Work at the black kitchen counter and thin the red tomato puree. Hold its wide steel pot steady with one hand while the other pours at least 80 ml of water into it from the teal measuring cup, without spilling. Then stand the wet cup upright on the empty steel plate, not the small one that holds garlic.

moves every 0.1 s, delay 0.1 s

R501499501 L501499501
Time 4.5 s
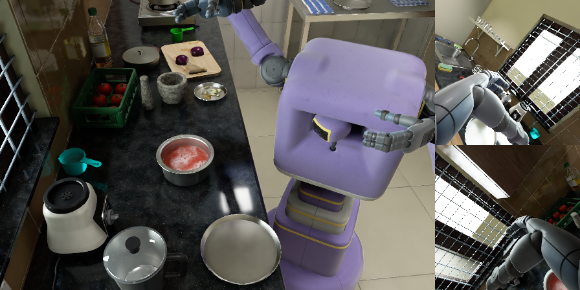C542 R484598486450509414417524551083t517489604i526592607m507592607e509619577 L583623401413513547548503588082t517511604i526408607m507408607e657691401

hold
R499502500499499498500
R497507498497498494500e498501500
R494512496496497489500e499502501
R491516494494496486500e497504501
R489521492492496482500e495506501
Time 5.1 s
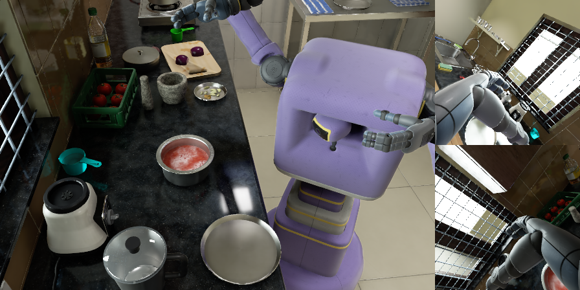C542 R482602485453510412418533547083t517489604i526592607m507592607e509620577 L583624401413513548548503588082t517511604i526408607m507408607e657691401

R489525491489495477500e494507501
R489528490487495473500e493510502
R489530489485496470500e493511502
R490531488482498467500e492511502
R491529488480499464500e491512502
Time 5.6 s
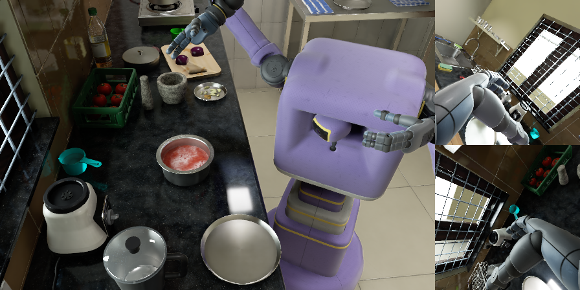C542 R475616479466509406440575529083t517489604i526592607m507592607e505625579 L583624401413513547548503588082t517511604i526408607m507408607e657691401

R491527488479501461500e491513501
R490526488478503459500e490514500
R488524488477505458500e490515500
R486521491477508458500e490516500
R483519492478510457500e490516499
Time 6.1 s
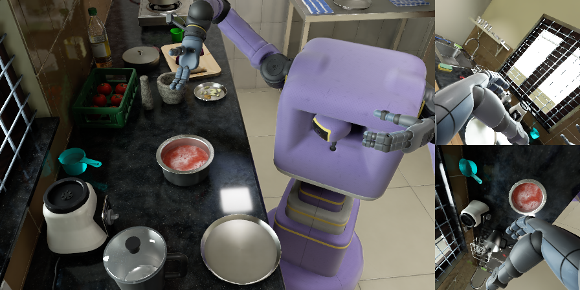C542 R469632471464495407511599490083t517489604i526592607m507592607e500633580 L583624401413513547548503588082t517511604i526408607m507408607e657691401

R481518493478511457500e490515498
R478518495479513459500e491514498
R476519498481514461500
R475520500483515463500
R475521500485515466500
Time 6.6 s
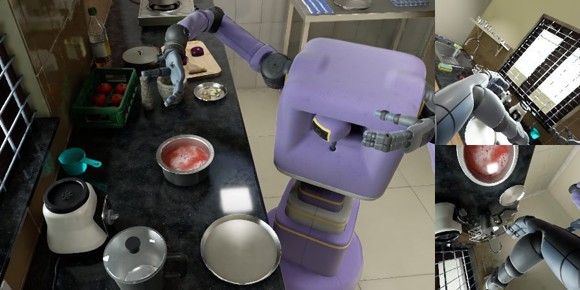C542 R456643468440498420569550447083t517489604i526592607m507592607e496642580 L583624401413513547548502588082t517511604i526408607m507408607e657691401

R476521502487514470500
R479519503489513474500
R482517504491511478500
R486515504493509483500
R490512503495507487500
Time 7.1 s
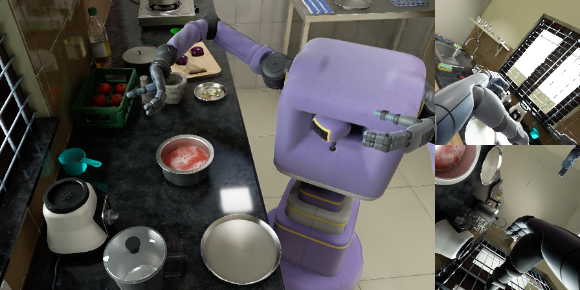C542 R442655469426519436565495424083t517489604i526592607m507592607e493648579 L583624401413513547548502588082t517511604i526408607m507408607e657691401

R494508503497505492500
R498503502499503496500
R501499501
hold
hold
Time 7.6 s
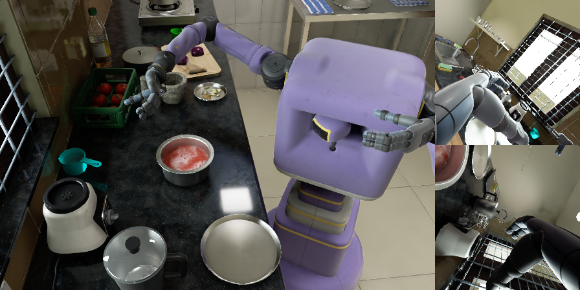C542 R438660470424527441557482420083t517489604i526592607m507592607e492649579 L583624401413513547548503588082t517511604i526408607m507408607e657691401

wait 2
R503497501
hold
R502497501
R502498501
hold
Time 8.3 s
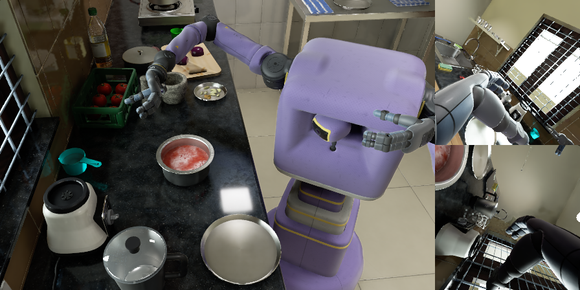C542 R439659470424527441557482420083t517489604i526592607m507592607e493648579 L583624401413513547548503588082t517511604i526408607m507408607e657691401

Rt500501500i500499500m500499500 Lt500499500i500501500m500501500
R498501500499500500500t500511501i500488500m500488500 L499501503498501500500t500489501i500512500m500512500
R494505500498500498500 L493506507495502500500
R484512499497500495500t500515501i500488500m500488500 L486512513492503500500t500485501i500511500m500511500
R474521498495501493500t500511500i500489500m500489500 L480517518489504500500t500489500i500511500m500511500
R468527496494504492500t500506501i500497500m500498500 L474521521487504500500t500494501i500504500m500502500
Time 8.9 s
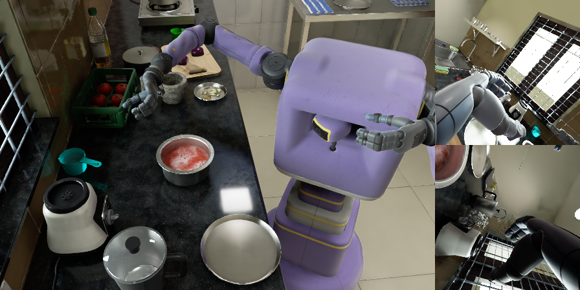C542 R435663470425528440556478420065t517500605i526581607m507581607e490653578 L579627404414517549551509586065t517500605i526419607m507419607e655694402

R466529494494506491500t501516499i500489499m500494499 L471524524484505499500t500484499i500511499m500506499
R468528494494509490500t500505500i500497500m500499500 L470525525483506499500t500496500i500502500m500501500
R472526493495513490500t501515498i500489498m500494499 L470526526483506500500t501486499i500510499m500505500
R477522494497514491500t499495500i500499500m500499500 L470526526483506500500t500505500i500501500m500501500e494507505
R482518494499515491500 L470526526483506499500e497501501
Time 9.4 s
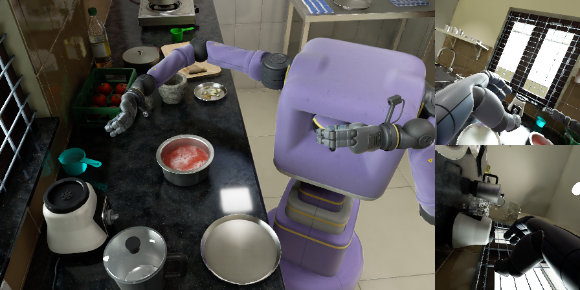C542 R416679466423535447539460417042t517514605i526572606m507572606e483666568 L562641416419533550559532575043t517486606i526428606m507428607e649701407

R485514495501515491500 L470526525484506499500e494499501
R488511495502514490500 L470526526484506499500e493495499
R490510496503513489500t500498500i500501500m500501500 L470526526483506499500e491493499
R491509497505512489500 L470526525483506500500e490489498
R492507498505511488500 L469527526483506500500e485491501
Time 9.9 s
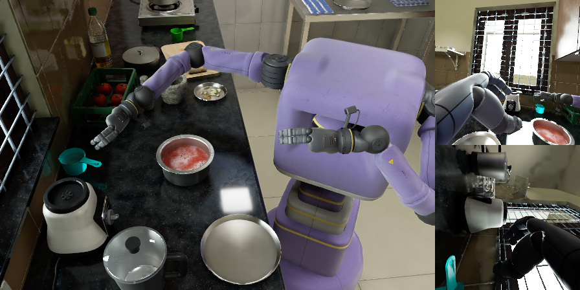C542 R407688464420551469507457410047t516509606i526571606m507571606e479667561 L544657430426550545567551554047t517491606i526428606m507428606e645699407

R493506498505509487500 L470526525483506499500e479496506
R494505498506508486500 L470526527483506499500e476497509
R494504499506507485500e494501479 L470526527484505500500e475496509
R494504499506506485500 L470526526484506500500e474495510
R494506500506505485500 L469527526483506499500
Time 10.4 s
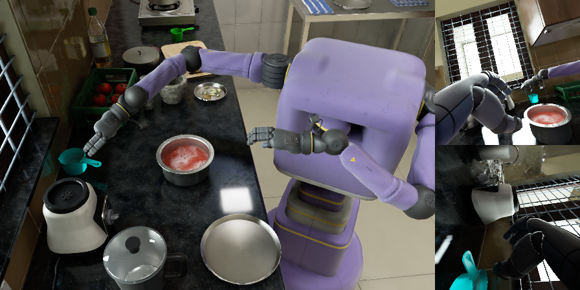C542 R402693463432573489482469407048t516509606i526572606m507572606e476666551 L526672444431564534572564527047t517491606i526428606m507428606e634696410

R494502500505505485500 L469525526483506499500e473485510
R494502501505504484500 L470525526483506499500e474473507
R494502501505503485500 L472525524484505500500e474469507
R495503501505502485500 L476522521486504500500e475472510
R496502501504502488500 L481518517489504499500e479477511
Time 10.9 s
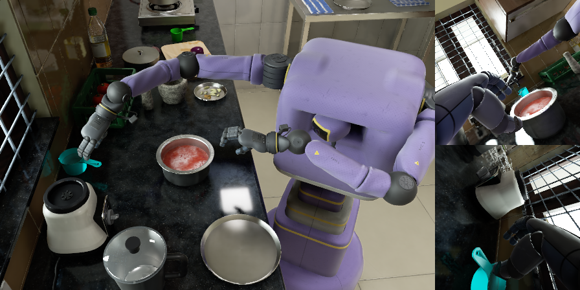C542 R398697463457590503467487406048t516509606i526572606m507572606e473665538 L508688457435574519575566498047t517491606i526428606m507428606e619686415

R498500501503501492500 L486512513492503500500e483484511
R500499502502501496500 L492507508495502500500e489492508
L498501504
R502498501500500500500
hold
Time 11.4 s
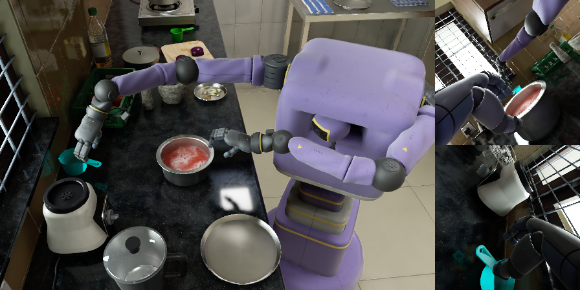C542 R397698464470595508464496407048t516509606i526572606m507572606e473664529 L500695463437577512575564485047t517491606i526428606m507428606e612679419

hold
R502498500
hold
L503498501
R503498500
L503498501
R502498501 L502498501
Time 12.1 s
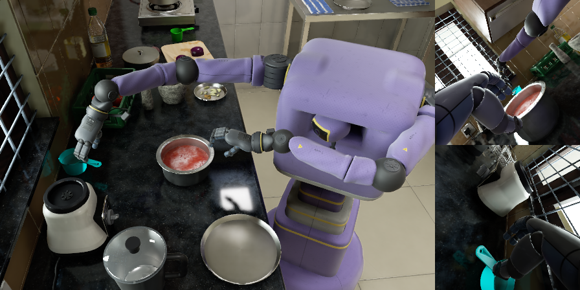C542 R397698463470595508465496407048t516509606i526572606m507572606e473664529 L501694463437577512575564485047t517491606i526428606m507428606e612680419

hold
R502499501t500501500i500499500 L501499501
R502504501m500499500 L499503501
R501512502i500500501m500500501 L496507502
R500521503t501508500i500495500m500497500 L492514503
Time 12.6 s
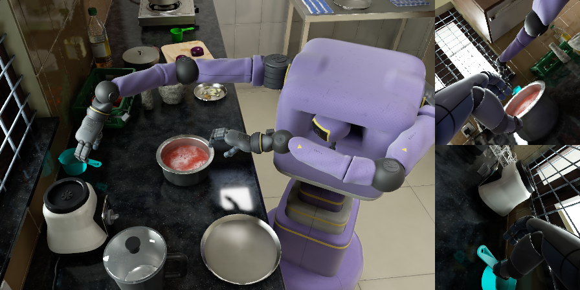C542 R397700464470595508465496407047t516509606i526572606m507572606e473664529 L500695463437577512575564485047t517491606i526428606m507428606e612680419

R500527504500501500500t500504500m500496500 L488519503t500495500i500505500m500505500
R500524504t501509499i500493499 L487521503t500492500m500503500
R501515503t500499500i500499500m500499500 L488520503t500496500m500504500
R502506501t500510499i500493499m500496500 L491515503t500496500i500505500m500505500
Rt500497500i500500501m500500501 L494509502t500493499i500506499m500504500
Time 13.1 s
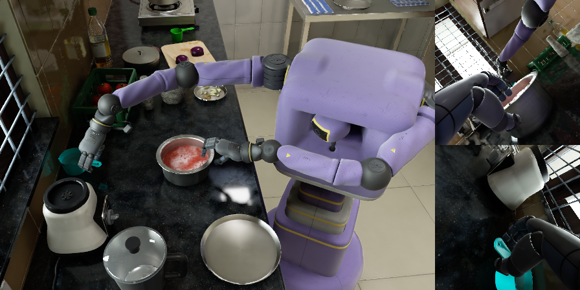C542 R396712465470595508464497407036t517515605i526567606m507567606e473669530 L493706465437577512575564485038t517486606i526432606m507432606e608686426

Ri500501500m500501500 L498504501t500498500i500503500
Ri500502500m500502500 Lt501490498i500507498m500504499
Lt500502500i500500501m500500501
R502498501 Li500499500m500499500
hold
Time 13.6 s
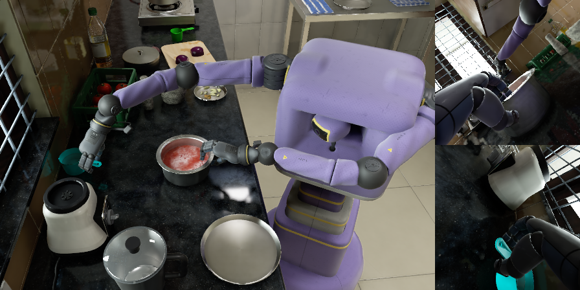C542 R396713465470595508464497407038t517513605i526567606m507567606e473669530 L491708465437577512575564485026t517480605i526438606m507438606e606687428

Li500499500m500499500
hold
R502498502
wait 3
Rt500505500i500495500m500495500 Lt500495500i500505500m500505500
hold
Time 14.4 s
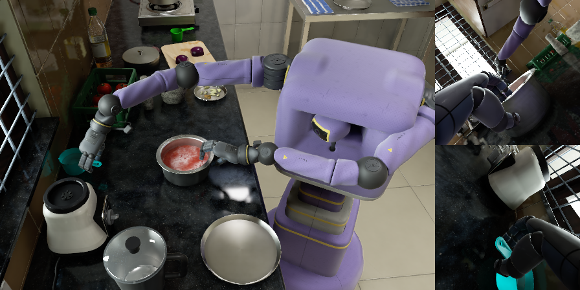C542 R396713465470595508464497407038t517513605i526567606m507567606e473669530 L491708465437577512575564486032t517484605i526436606m507436606e606687428

Rt500505500i500495500m500495500 Li500505500m500505500
Rt500504500i500495500m500495500 Lt500496500i500505500m500505500
Rt500504500i500495500m500495500 Li500505500m500505500
Ri500495500m500495500 Lt500497500i500505500m500505500
Rt500503500i500495500m500495500 Lt500497500i500505500m500505500
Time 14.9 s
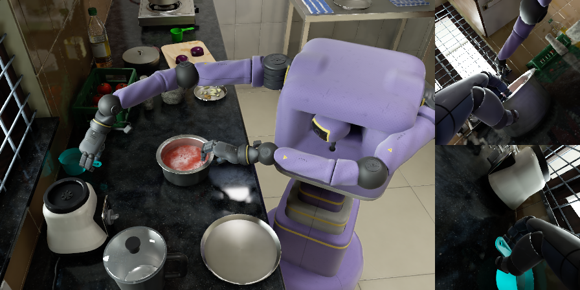C542 R396713465470595508464497407024t517519605i526559606m507559606e473669530 L491708465437577512575564486018t517478605i526444606m507444606e606687428

Rt499504500i500495500m500495500 Lt500497500i500505500m500505500
Rt499499500i500495500m500501500 Lt500496500i500505500m500505500
Ri500495500 Lt500496500i500505500m500505500
Rt500499500i500494500 Lt500496500i500505500m500505500
Lt500498499i500502499m500501499
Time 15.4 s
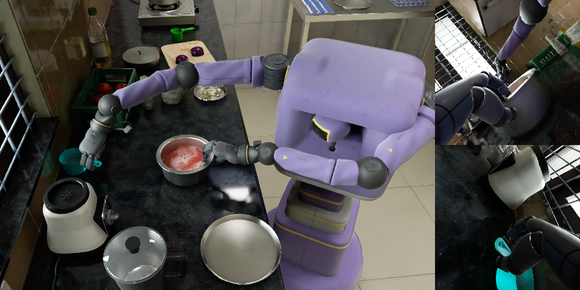C542 R396713465470595508464496407021t517519606i526555607m507555607e473669530 L491708465437577512575564486008t517474605i526450607m507450607e606687428

Lt501492497i500505497m500503498
Lt501486495i500509495m500505497
Ri500494500 Lt501484495i500511494m500506497
Rt500503500i500498500m500500499 Li500512494m500506497
Rt501509499i500495498m500497499
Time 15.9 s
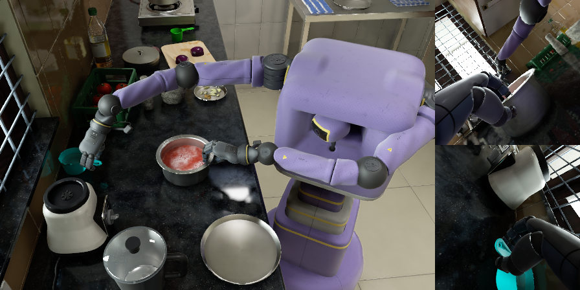C542 R396713465470595508464497407021t517518606i526554607m507554607e473669530 L491708465437577512575564485004t517471605i526451606m507451606e606687428

Rt501516496i500490496m500494498
Rt501520494i500487494m500493497
Rt501518495i500488495m500493497
Ri500489495m500493497
Rt500501500i500496499m500498500
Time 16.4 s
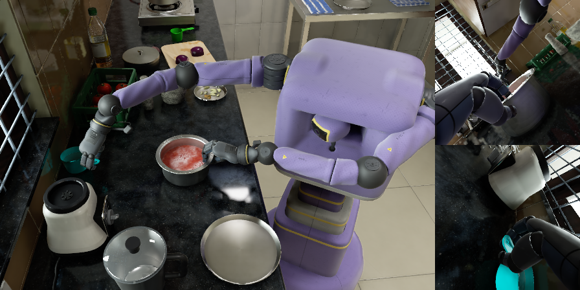C542 R396713465470595508464497407001t517531603i526548604m507548604e473669530 L491708465437577512576564485003t517470605i526451606m507451606e606687428

Rt499497501i500499500m500500501
Rm500501501
Rt499500501i500498500m500500501
Rt499502500
Rm500499500
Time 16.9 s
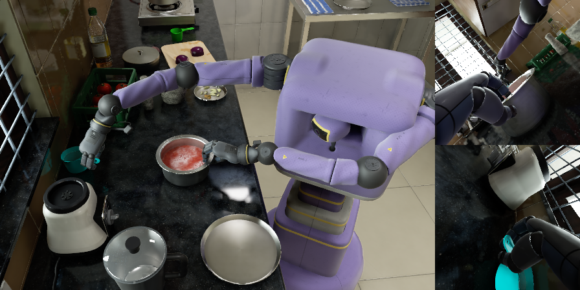C542 R396713465470595508464497407005t517528604i526548605m507548605e473669530 L491708465437577512576564485003t517470605i526451606m507451606e606687428

Rt500504499i500496499m500498500
hold
hold
hold
hold
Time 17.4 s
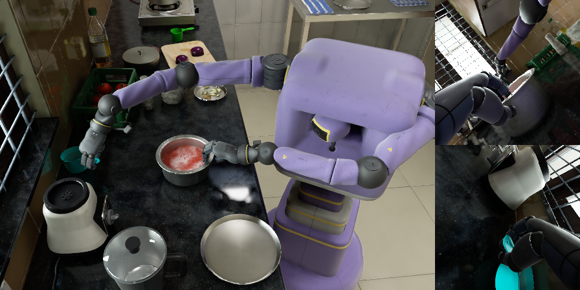C542 R396713465470595508464497407003t517529604i526547606m507547606e473669530 L491708465437577512576564485003t517470605i526451606m507451606e606687428

hold
hold
hold
hold
hold
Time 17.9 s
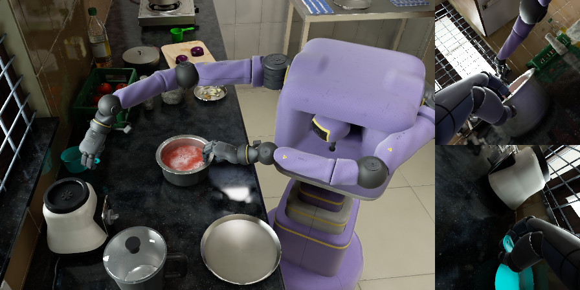C542 R396713465470595508464497407003t517529604i526547606m507547606e473669530 L491708465437577512576564485003t517470605i526451606m507451606e606687428

hold
hold
hold
hold
hold
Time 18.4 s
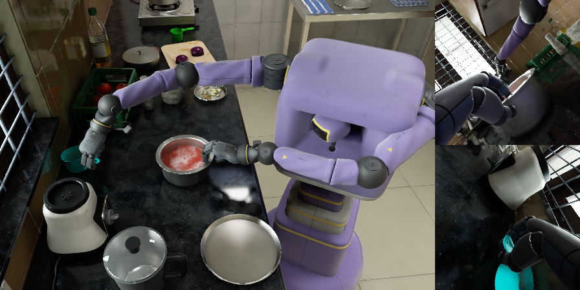C542 R396713465470595508464497407003t517529604i526547606m507547606e473669530 L491708465437577512576564485003t517470605i526451606m507451606e606687428

hold
hold
R503498500
R504499500
R506500500
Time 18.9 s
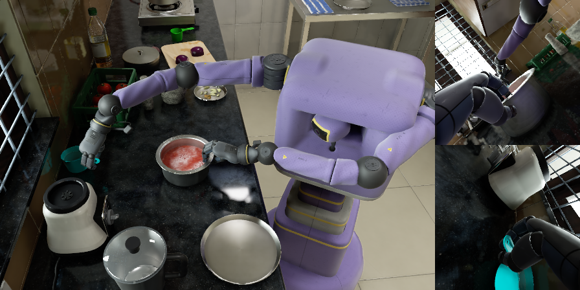C542 R396713465470595508464497407003t517529604i526547606m507547606e473669530 L491708465437577512576564486003t517470605i526451606m507451606e606687428

R508500499
R512500497
R515501495
R518501495t499505499i500496498m500498499
R521500494
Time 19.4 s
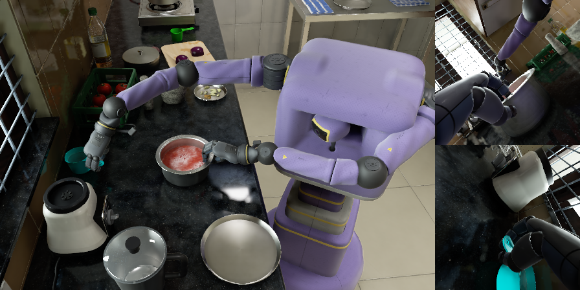C542 R400714464470595508464496407003t517529604i526547606m507547606e473669534 L491708465437577512576564485003t517470605i526451606m507451606e606687428

R523499493i500495498
R523498493t500506498
R523498493m500498499
R522498493i500495498
R520498494t500506499m500497499
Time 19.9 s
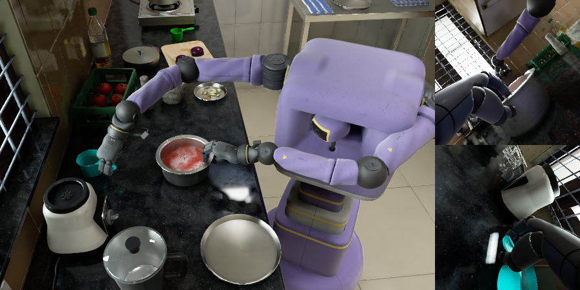C542 R412715460470595508464496407002t517530604i526547605m507547605e473669539 L491708465437577512576564486003t517470605i526451606m507451606e606687428

R517498495t500506499i500494498 Lt500487495m500507497
R513498496t500507498
R509498497t500508498i500494497m500497499
R506497499t500509498i500493497m500496499
R504497500
